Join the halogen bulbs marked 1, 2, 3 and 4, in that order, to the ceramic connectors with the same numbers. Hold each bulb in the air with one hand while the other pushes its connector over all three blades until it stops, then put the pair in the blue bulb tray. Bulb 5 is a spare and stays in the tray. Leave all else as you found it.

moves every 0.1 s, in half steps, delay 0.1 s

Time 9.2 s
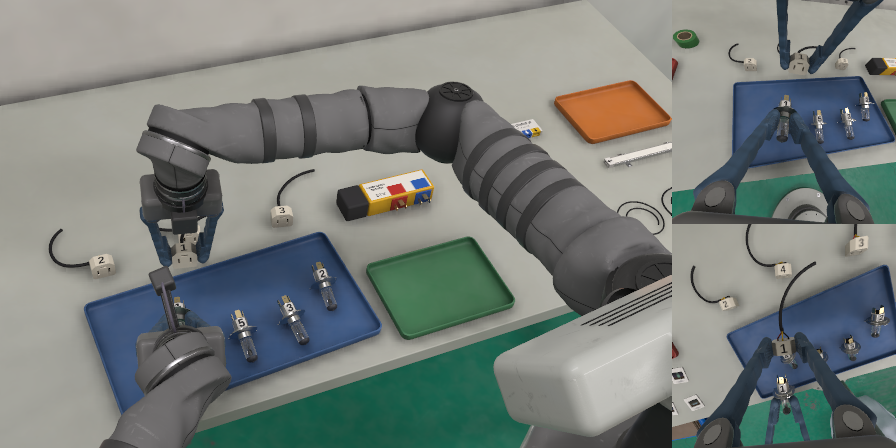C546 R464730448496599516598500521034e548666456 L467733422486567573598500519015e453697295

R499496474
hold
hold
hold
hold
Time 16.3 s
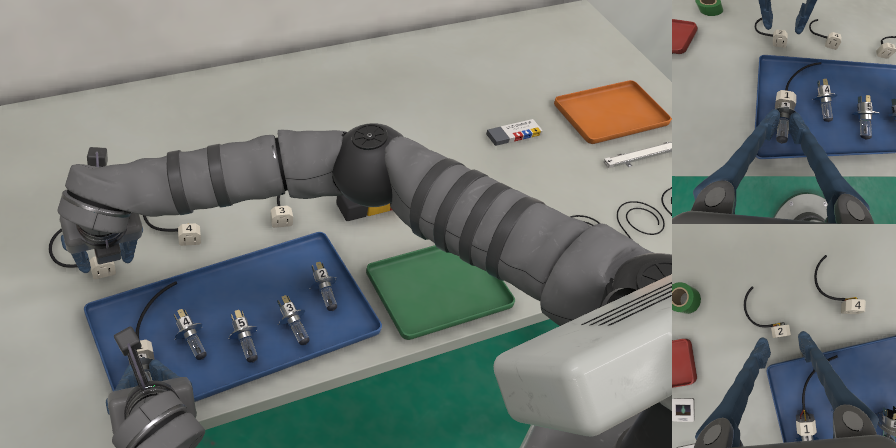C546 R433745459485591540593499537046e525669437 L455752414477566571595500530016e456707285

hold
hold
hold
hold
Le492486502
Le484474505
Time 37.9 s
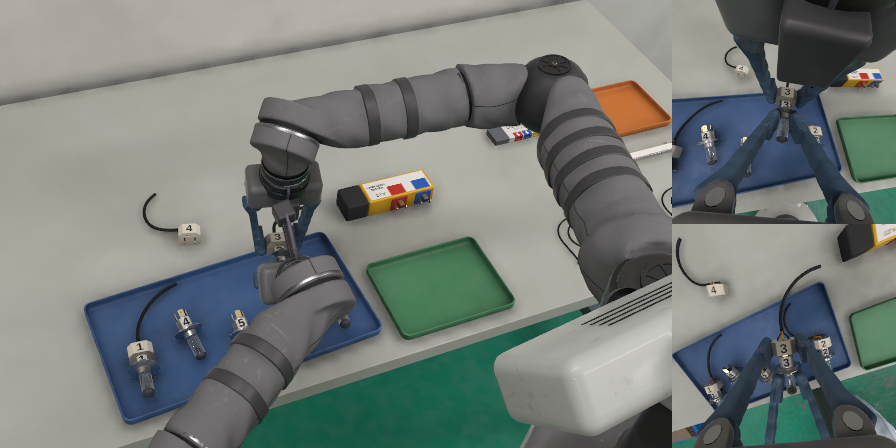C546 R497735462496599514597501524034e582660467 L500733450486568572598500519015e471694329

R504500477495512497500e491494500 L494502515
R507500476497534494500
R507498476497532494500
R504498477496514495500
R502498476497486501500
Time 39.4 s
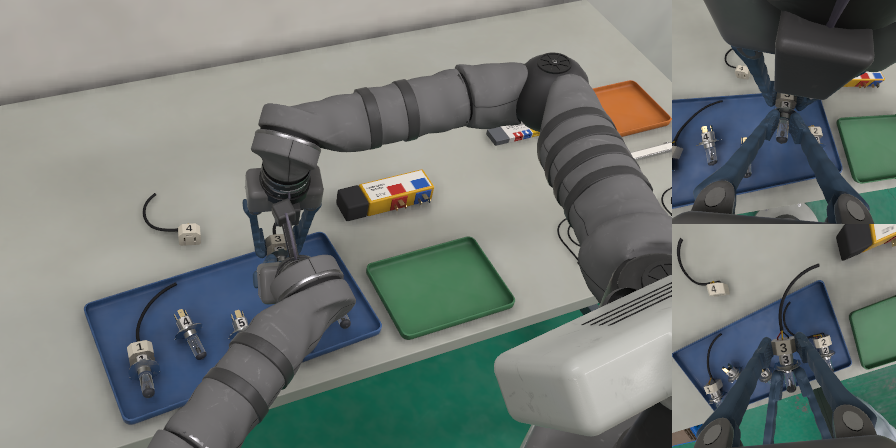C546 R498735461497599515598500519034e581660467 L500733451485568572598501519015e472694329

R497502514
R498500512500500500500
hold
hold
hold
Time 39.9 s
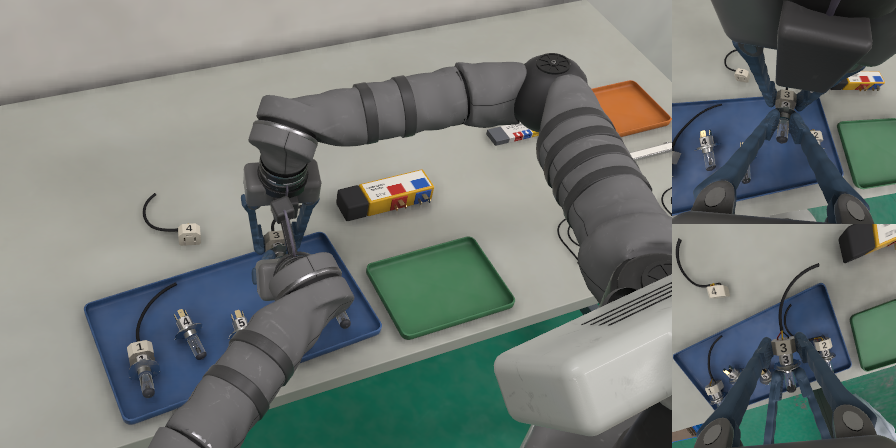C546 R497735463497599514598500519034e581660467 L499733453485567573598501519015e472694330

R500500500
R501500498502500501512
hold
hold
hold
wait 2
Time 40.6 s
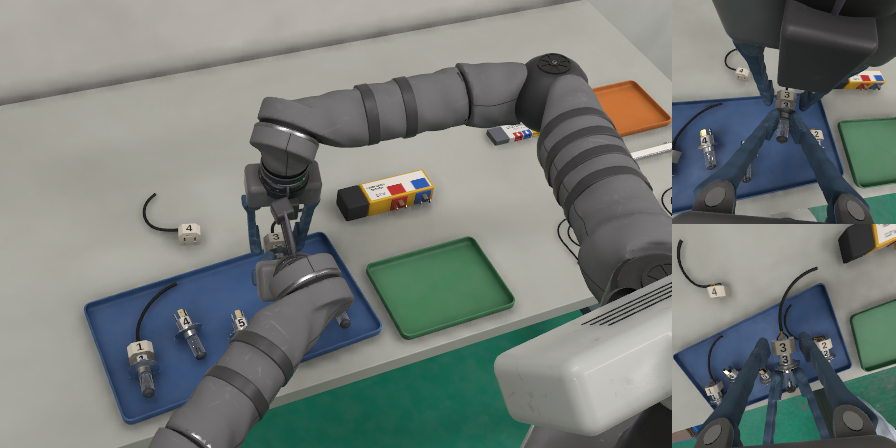C546 R497735463497599514598500519046e581660467 L499733452485567573598501519015e472694330

R495486513
R488474530 L502500497
R470464549 L514500480500492500500
R450468559504502500500 L524506458500482500500
R425488556509502500500 L536518437502468501500
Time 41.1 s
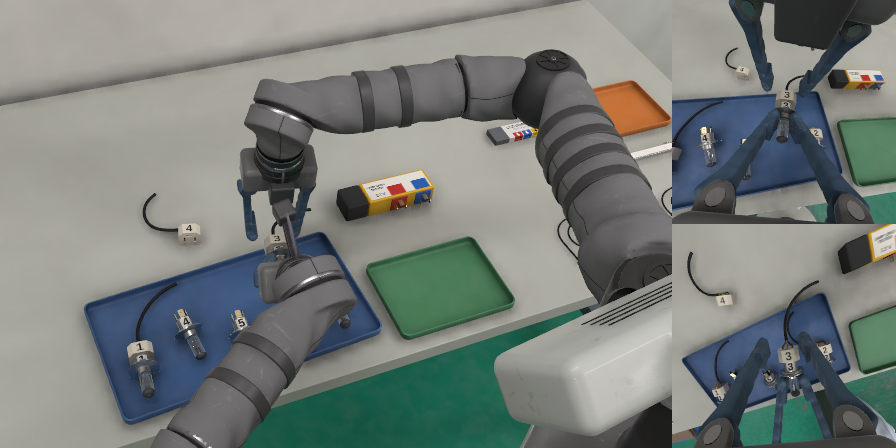C546 R494731468497599514598500519046e580658466 L500733450484567572598501521015e472695330

R410514545511504501500 L539534428503460502500e541566489
R402536534514504503500 L532562444503464502500e545566489
R403550525514504503500 L518582469503474502500e540554490
R405556522514504503500 L507584488e528538491
R409558519512504502500 L502570497e517524491
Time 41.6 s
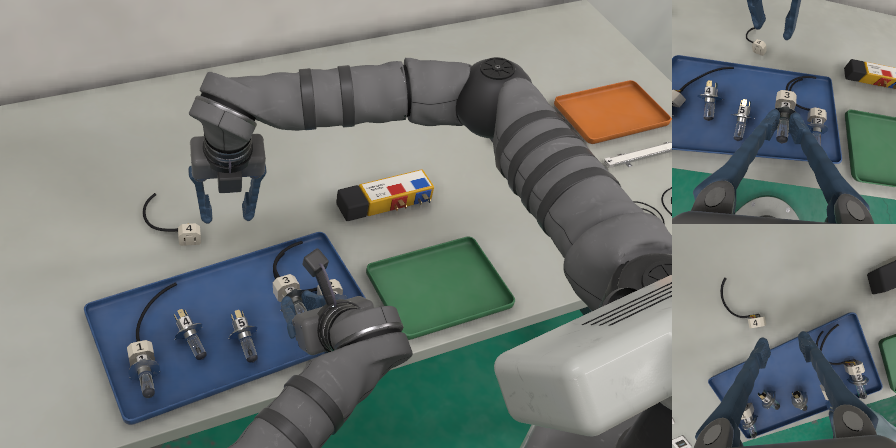C546 R476736477497598522599500516046e563660463 L506744440467566568590501543015e479707327

R423552518510502503500 L501548498e507514492
R440544517 L500532500500500500516
R465530513 L501518498
R483516506503500502500
R495506502
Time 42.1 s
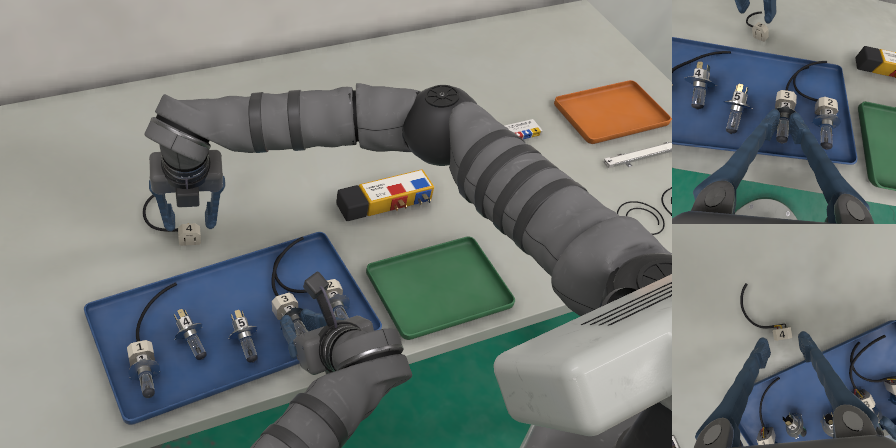C546 R462745480496596526599500515046e547666455 L506753439466565568590501544015e482710326

L500502500
hold
hold
hold
L498470492
L489442482503500502500
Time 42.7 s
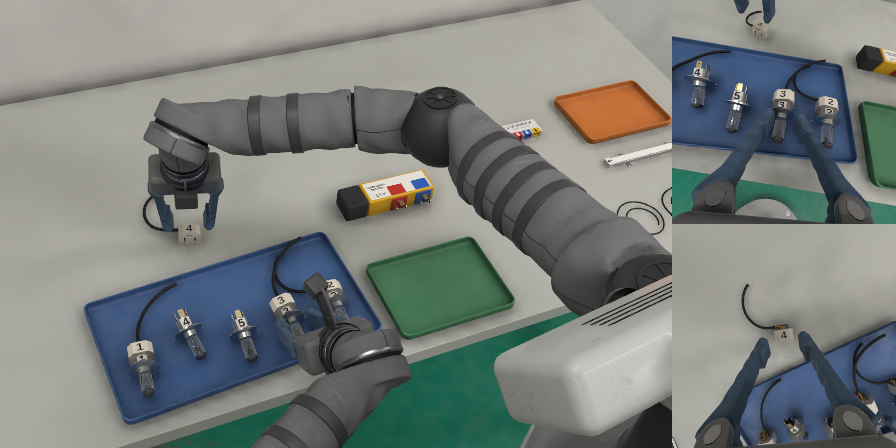C546 R462745480496596527599500515046e547667455 L506753439466565568590501544031e482710326

L457420471514494508500e459492467
L420422464528490516500e444494445
L381448462540486523500e434502421
L360478462548484525500e437508409
L364504464543486522500e448508413
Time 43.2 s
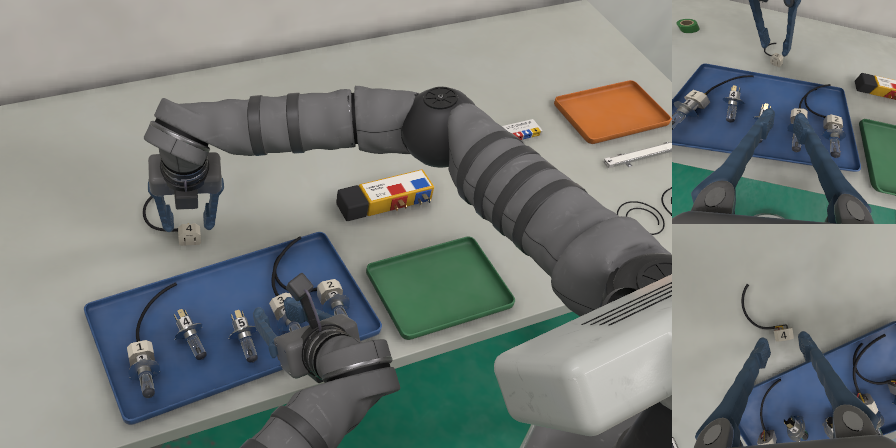C546 R462745480496596527599500515046e547667455 L495740434459554574588502548031e473709318

L383516468533490519500e459506426
L416518478521496512500
L446516486
L473510491
hold
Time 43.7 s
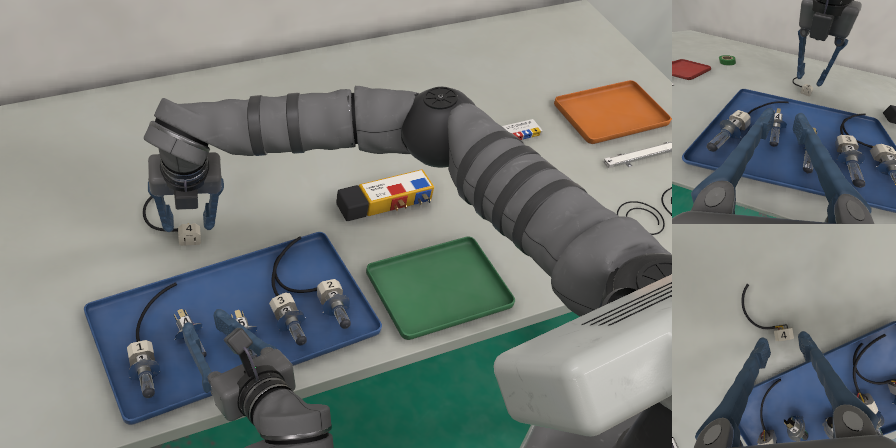C546 R462745480496596527599500515046e547667455 L473742428449531580584500554031e465710304

hold
hold
hold
R499518506 L497524505
R499538511 L494544510
R498554515 L491560516e515510513
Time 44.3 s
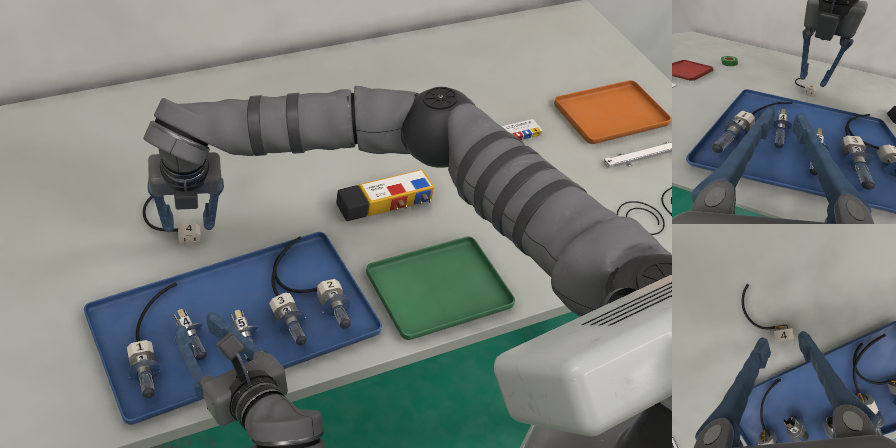C546 R462746480496596527599500515046e546667455 L471743428449531580584500554031e465710303

R498554515 L487556518e513506517
R499544511 L488544516
R498530508500500500460 L489530515500500500469
R500518504500500500460 L495516509
R498508503500500500460
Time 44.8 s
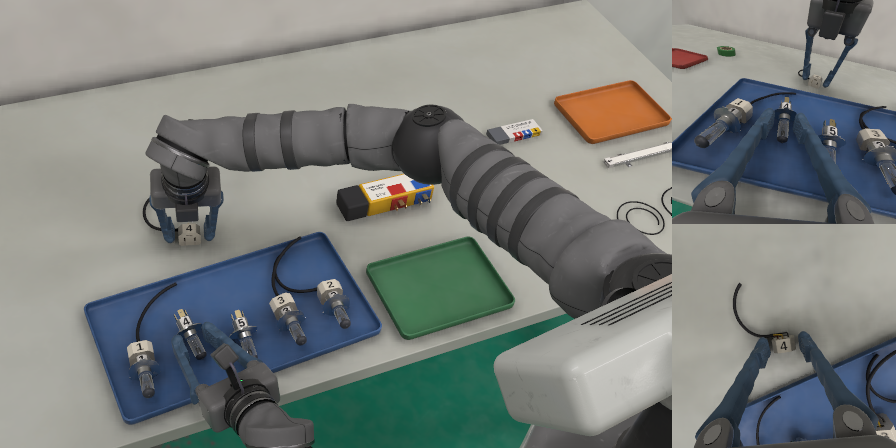C546 R462755483496596527599500515046e544672452 L469753431448530580584500554031e467712306

R499502502500500500460
R500502500500500500490
R500502500500500500490
R500502500502500501490
hold
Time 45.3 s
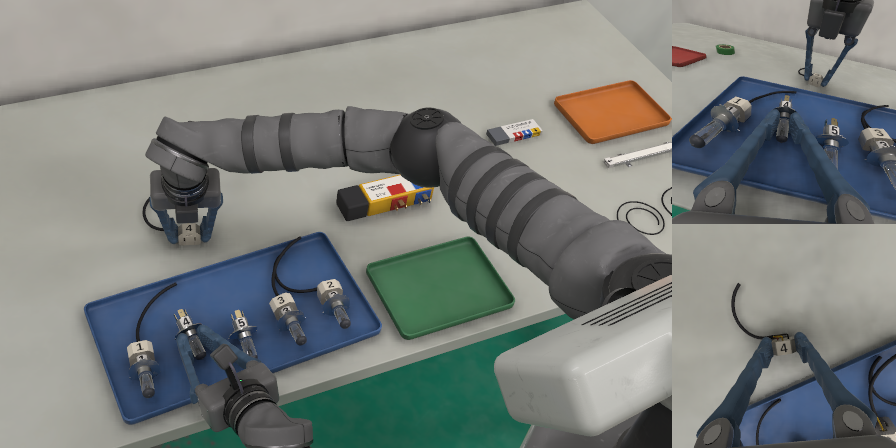C546 R462756483496596527599500515034e544673452 L469754432449531580584500554015e468712306

hold
hold
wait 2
R500486500 L499490502
R499466497498498499500 L499478502498500499500
R495422488497494498500 L497454505491502495500e475468504
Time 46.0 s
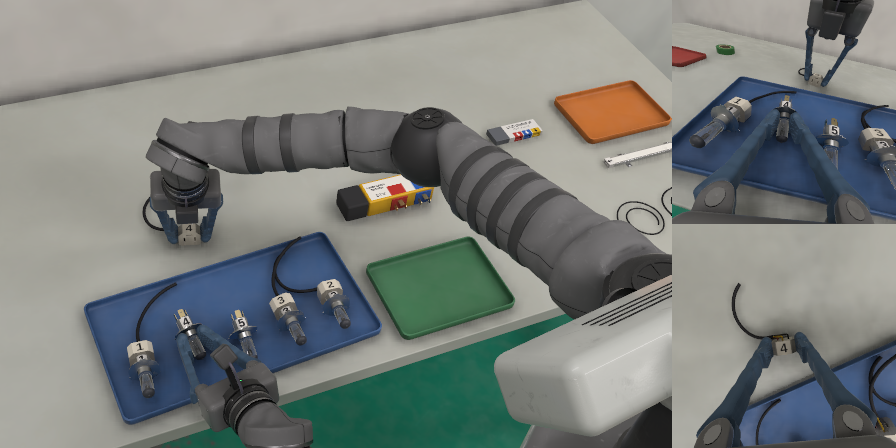C546 R462756483496596528599500515034e544673452 L469754432449531580584500554015e468712306

R489386471492486498500 L495434509481504489500e461442512
R475376431489472496500 L489422515467510481500e447408528
R465388395485458494500 L488424521454512476500
R469420377485458494500 L488432525453514473500
R482446382487464495500 L490442529458514476500
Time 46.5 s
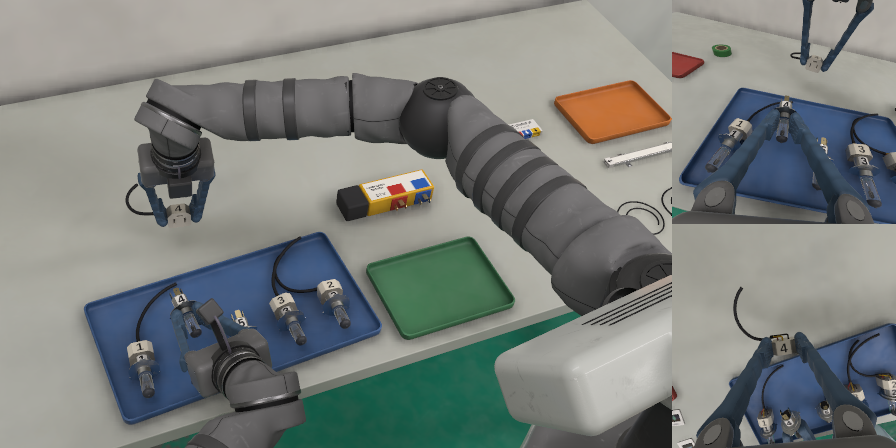C546 R457734471494598521595499532034e544659454 L467740434456551574587502550015e459694312

R497470411490478497500 L492458526471510481500
R505484443 L492474518484506488500
R507494472 L496488511491504495500
R505498487 L497494505497502498500
hold
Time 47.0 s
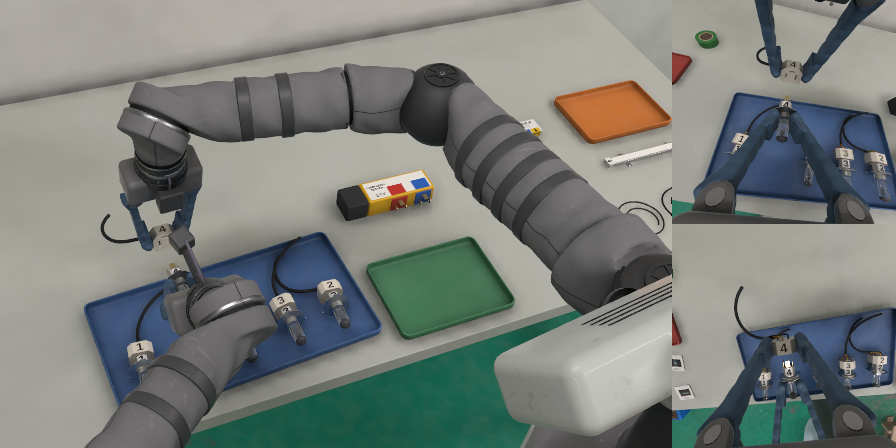C546 R457728456493599515590500544034e544657454 L465733439467567567590501544015e457684317

hold
hold
L500500500
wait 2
R501512494
R505526487497500501500
R507536483
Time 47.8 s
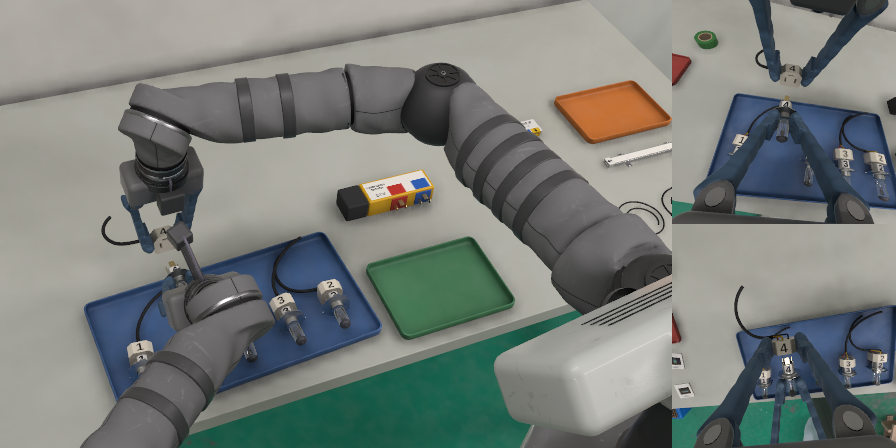C546 R457729456493599515590500544034e544657454 L465733439467567567590501544015e457684317

R509534484
R508526486
R504516489
R505508491
R505502491
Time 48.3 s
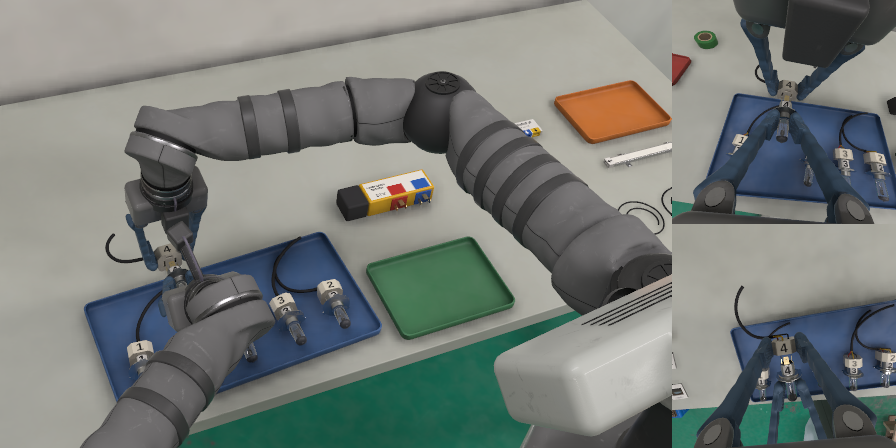C546 R458735453493599514590501544034e545661455 L465733439467567567590500544015e457684317

R505500491
R505498491
R504498489
R504498489
R504498489498500499500
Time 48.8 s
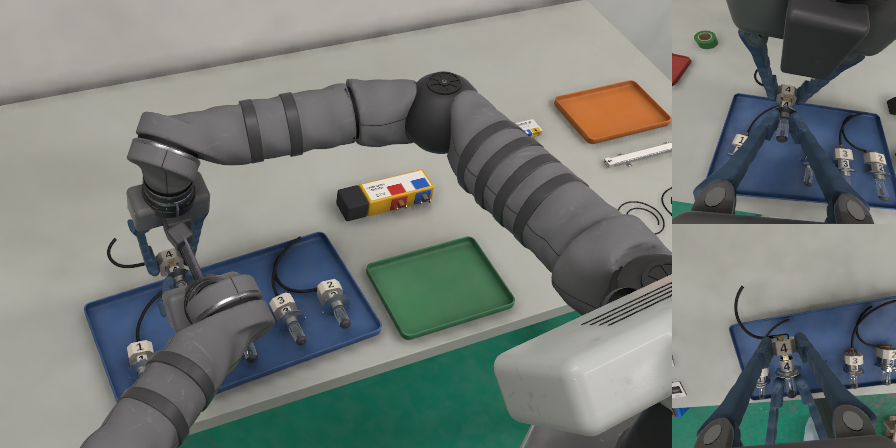C546 R459735451493599514590501544034e546661455 L465733439467567567590500544015e457684317

hold
hold
hold
R506498485499508497500
R512498475498514496500
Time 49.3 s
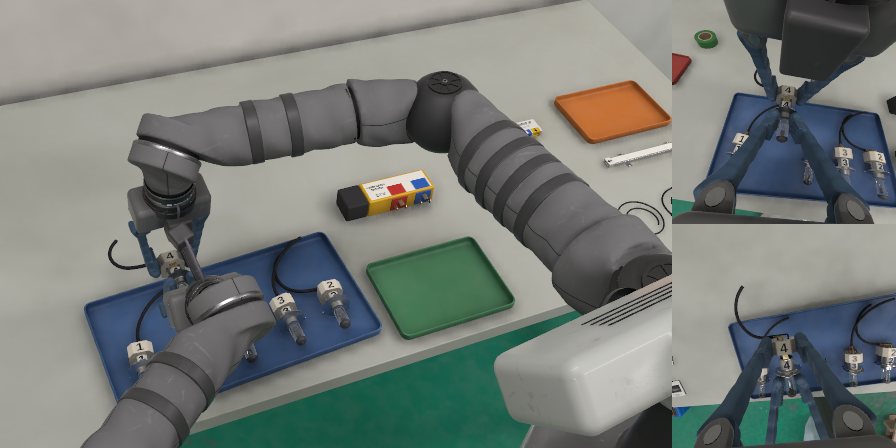C546 R460735450493599513590500543034e546661455 L465733438467567567590501544015e457684317

R514496467498516496500
R514496467498508496500
R511498469494486499500
R507498472493466501500
R506500473493468501500
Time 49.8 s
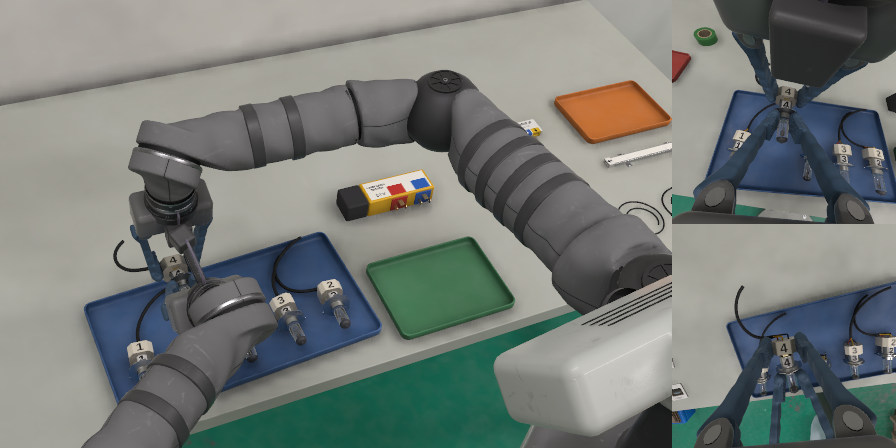C546 R461734448493599514590500543034e547660456 L466733437468568566590500544015e456684316

R505500475494484499500
R507500476496512495500
R510500478497532494500
R510500478497530494500
R508500477498514496500
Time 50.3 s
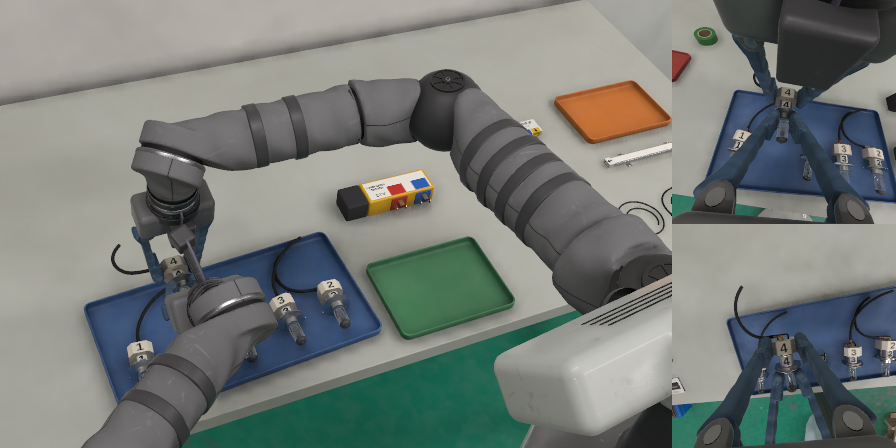C546 R461734447494599514592500540034e547660456 L466733437468568566590500544015e456684316

R505500475497486501500
R505498475498468503500
R505498475498470503500
R507498476497484501500
R507500476495504497500
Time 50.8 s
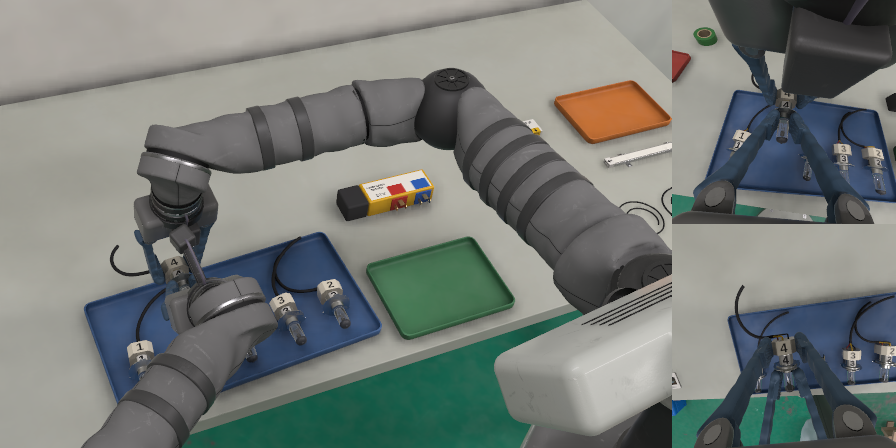C546 R461734447490598516588501548034e548660456 L466733437468568566590500544015e456683316

R508500477496516495500
hold
R505500480496504495500
R501500489
R496502500493498496500
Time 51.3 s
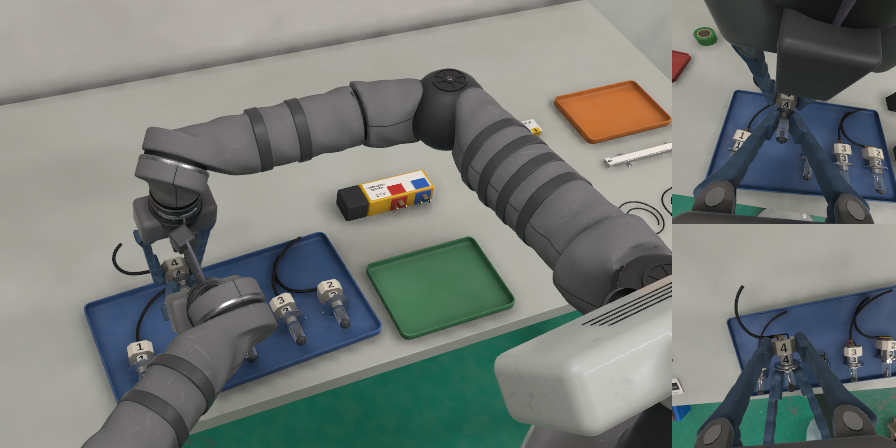C546 R462734447492598516590500543034e547660456 L466733437468568566590500544015e456683316

R493502508
R491502511
R494500510500500500500
R496500507
R500500504502500501500
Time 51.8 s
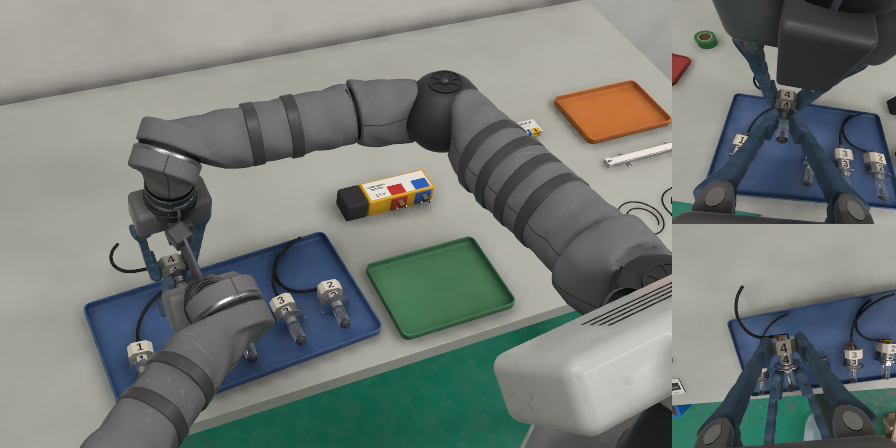C546 R460735448494599513590500543034e546661455 L465733439467567567590500544015e457684317

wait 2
R500500500
R500500500502500501512
hold
R500500500
R500500500500500500500
